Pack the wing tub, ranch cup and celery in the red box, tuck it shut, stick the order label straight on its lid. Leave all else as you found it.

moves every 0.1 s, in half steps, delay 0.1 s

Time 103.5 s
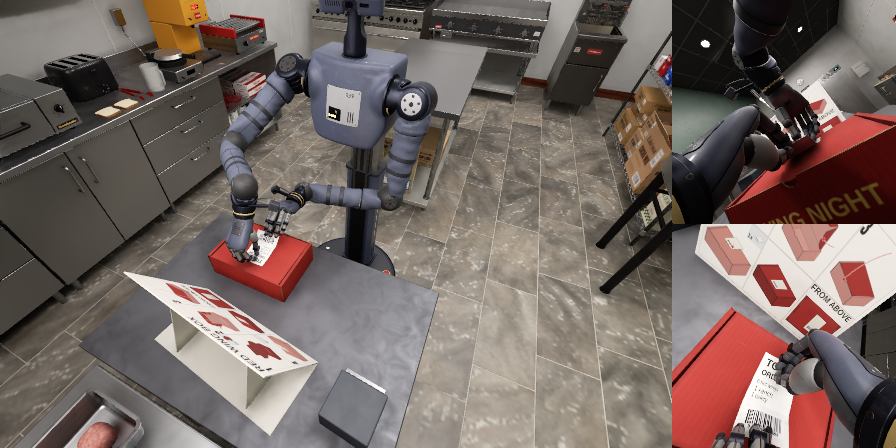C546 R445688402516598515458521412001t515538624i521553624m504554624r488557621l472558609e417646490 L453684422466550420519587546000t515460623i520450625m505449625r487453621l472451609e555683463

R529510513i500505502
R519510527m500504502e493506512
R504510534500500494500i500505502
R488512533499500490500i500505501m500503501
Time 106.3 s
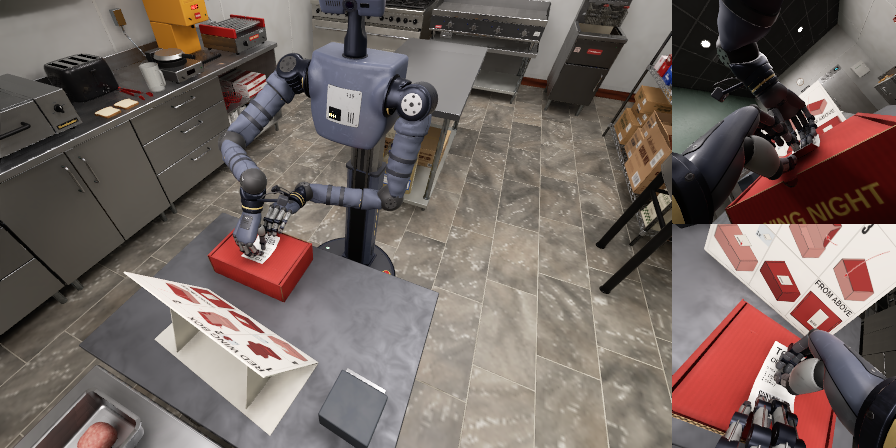C546 R448688408515598514457519412002t515538624i521555625m504555625r488557622l472558609e415648494 L453684422466550420519587546022t515475624i521438625m504438625r488437622l473435609e555683463

L502500506t500497499
Ri501510503 L502500506t499497499e502498498
L504498508t499496499e504498498
Rm499512506 L505498510
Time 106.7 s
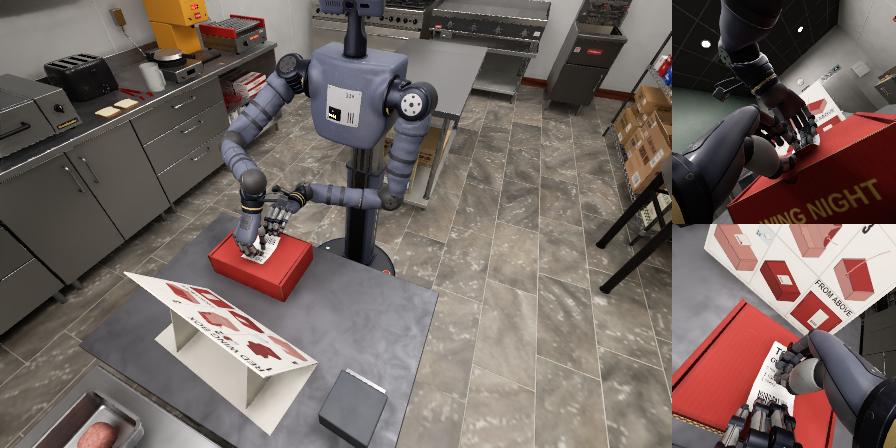C546 R448688408515598514457520412002t515538624i521555625m504555624r488557622l472558609e415648494 L454685423466550420519587546021t515474624i521438625m504438625r488437622l473435609e556683463

Ri501511503m499513506 L505498510t499496499
L505498510t499496500
L502500504t500497500
L500502500
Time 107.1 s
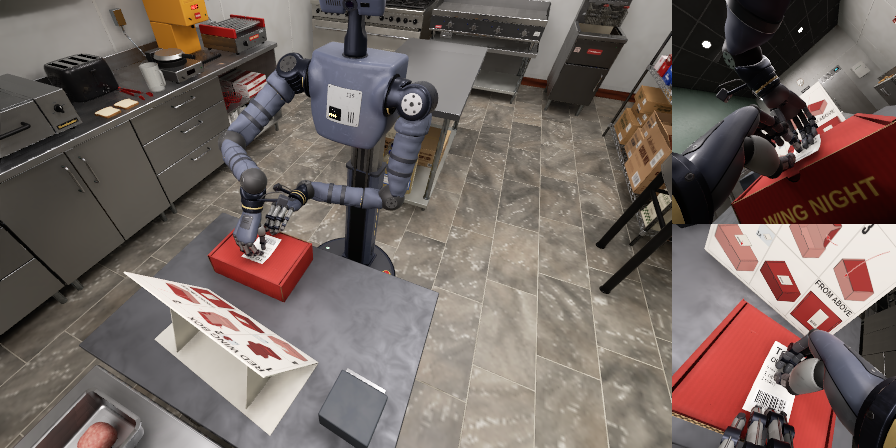C546 R448688408515598514457519412003t515538624i521556625m504556625r488557622l472558609e415648494 L455684425466549420519587546018t515470624i521438625m504438625r488437622l473435609e556683463

L500502500t500499500
L502504502
Rm500512505 L502502502
L500502500
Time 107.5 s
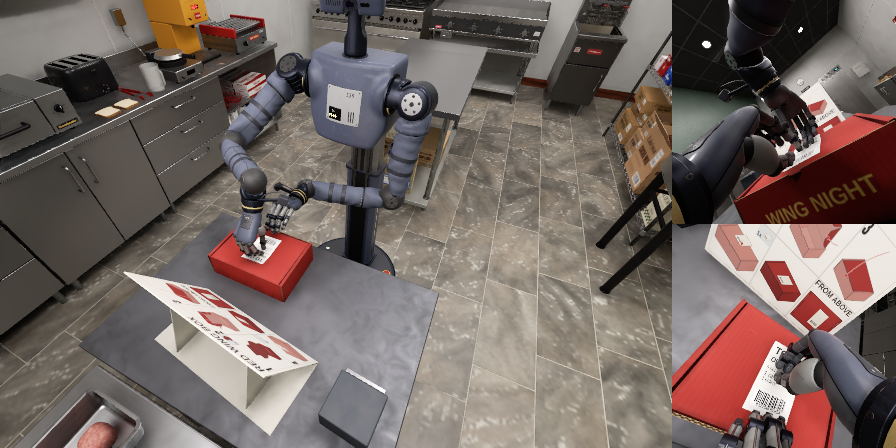C546 R448688408515598514457519412003t515538624i521556625m504556625r488557622l472558609e415648494 L455684426466550420519587546016t515469624i521438625m504438625r488437622l473435609e557683464

hold
hold
hold
hold
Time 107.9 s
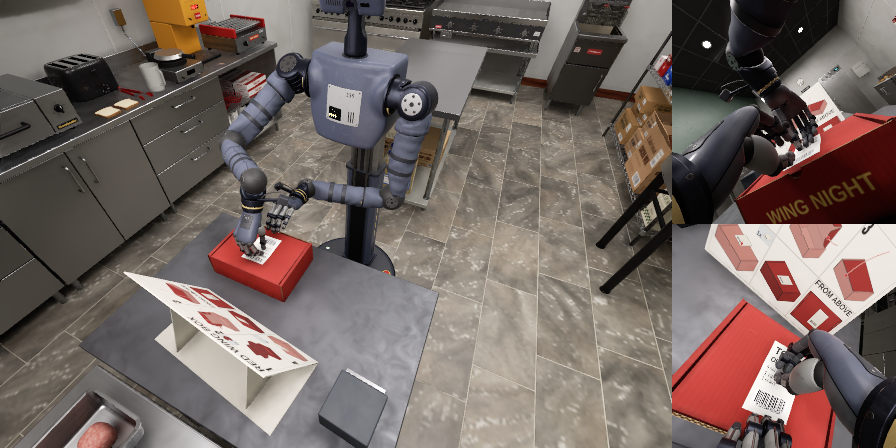C546 R448688408515598514457519412003t515538624i521556625m504556625r488557622l472558609e415648494 L455684427466550420519587546016t515469624i521438625m504438625r488437622l473435609e557683464

hold
L498504492
hold
Ri501509502
